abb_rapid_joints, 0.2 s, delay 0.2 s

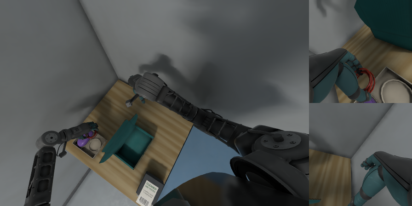R joints 20 12 -31 126 2 -105 33, 475 -98 326, 0 0 -100, 100 0 0, 96, tips 15 -12 123, 21 106 124, 4 106 125, -13 107 122. L joints 21 40 -32 81 80 -68 -72, 497 254 95, 0 0 -100, -17 99 0, 64, tips 15 -5 124, 21 -83 126, 4 -84 125, -12 -79 122. Torso joints 517. Base. Camera 207 -30 855, 31 -19 -93, -53 -85 0
T_ROB_R: MoveAbsJ [19.9,12.4,-30.5,125.7,1.8,-104.8,33.1], vmax, fine, tool0;
T_ROB_R: g_MoveTo 96.0;
T_ROB_R: Set_thumb [15.0,-12.0,123.1];
T_ROB_R: Set_index [21.1,105.6,124.2];
T_ROB_R: Set_middle [4.0,106.3,125.3];
T_ROB_R: Set_ring [-12.5,106.7,121.6];
T_ROB_L: MoveAbsJ [21.3,39.8,-32.4,80.6,79.8,-67.9,-72.1], vmax, fine, tool0;
T_ROB_L: g_MoveTo 63.8;
T_ROB_L: Set_thumb [15.0,-4.6,124.3];
T_ROB_L: Set_index [21.0,-82.7,125.5];
T_ROB_L: Set_middle [3.8,-84.1,125.4];
T_ROB_L: Set_ring [-12.4,-78.7,121.8];
Set_torso [516.8];
Set_base [0.0,0.0,0.0];

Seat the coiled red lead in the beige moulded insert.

T_ROB_R: MoveAbsJ [19.9,12.5,-30.5,125.6,1.8,-104.7,33.1], vmax, fine, tool0;
T_ROB_L: MoveAbsJ [15.8,46.4,-32.3,84.2,85.9,-71.4,-85.0], vmax, fine, tool0;
T_ROB_L: g_MoveTo 48.9;
T_ROB_L: Set_thumb [14.0,-17.6,124.3];
T_ROB_L: Set_index [20.4,-74.7,125.1];
T_ROB_L: Set_middle [4.1,-79.3,124.9];
T_ROB_L: Set_ring [-12.3,-77.8,121.7];
Set_base [-0.2,-0.1,0.0];
